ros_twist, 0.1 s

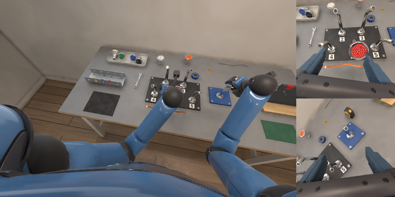R 571 -355 286, 59 -16 -79, -57 -78 -26, 94. L 527 -30 255, 71 0 -71, -17 -97 -17, 94. Base. Camera 98 11 799, 54 10 -84, 19 -98 0

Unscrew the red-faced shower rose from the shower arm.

right_twist: {linear: {x: 0.000, y: 0.000, z: 0.000}, angular: {x: 0.00, y: 0.00, z: 0.00}}
right_gripper: {position: 0.094}
left_twist: {linear: {x: 0.000, y: 0.000, z: 0.000}, angular: {x: 0.00, y: 0.00, z: 0.00}}
left_gripper: {position: 0.094}
cmd_vel: {linear: {x: -0.041, y: -0.049}, angular: {z: 0.00}}
